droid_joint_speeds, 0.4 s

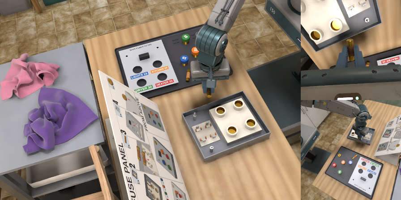R joints -11 42 20 82 -15 58 -37, 604 231 108, 0 0 -100, 94 -34 0, 13. Torso joints 480. Camera 906 787 999, -11 -55 -83, -93 34 -11

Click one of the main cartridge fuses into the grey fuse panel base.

[-0.25, 0.57, 0.09, -0.95, -0.16, 0.39, -0.48, 1.00, 0.000]
